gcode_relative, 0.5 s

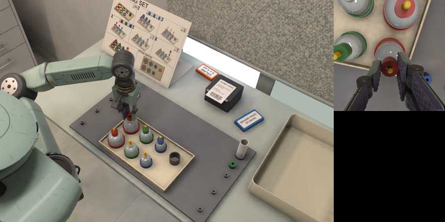R 592 37 111, 0 0 -100, -18 98 0, 23. Base. Camera 59 -514 1044, 52 37 -77, 59 -81 0

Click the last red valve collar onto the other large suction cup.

G91 G1 X0.0 Y0.0 Z-19.1 A0.0 B0.0 C0.0 S13.0
